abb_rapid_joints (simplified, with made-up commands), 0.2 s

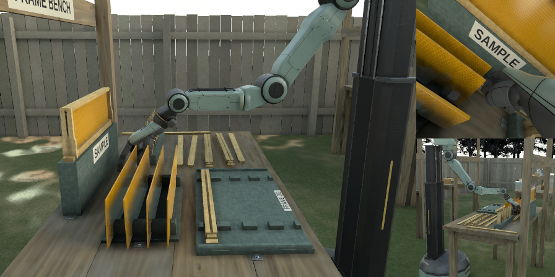R joints -8 31 60 -9 -55 15, 782 96 22, 0 0 -100, 100 -7 0, 0, tips 42 94 113, 37 132 145, 7 48 77, -13 46 71. Torso joints 705. Base. Camera 680 1304 440, -10 -96 -26, -99 10 0
MoveAbsJ [-8.4,31.2,59.9,-8.9,-55.0,14.9], v10, fine, tool0;
g_MoveTo 0.0;
Set_thumb [41.7,93.7,112.8];
Set_index [36.9,132.2,145.5];
Set_middle [7.2,47.8,77.2];
Set_ring [-13.2,45.6,71.2];
Set_torso [704.5];
Set_base [0.0,0.0,0.0];

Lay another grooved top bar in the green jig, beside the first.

MoveAbsJ [-8.4,31.1,61.3,-8.8,-56.3,14.6], v30, fine, tool0;
Set_thumb [41.8,93.3,113.4];
Set_index [36.9,131.5,144.8];
Set_middle [7.3,47.9,77.2];
Set_ring [-13.2,45.6,71.1];
Set_base [-0.1,0.0,0.0];
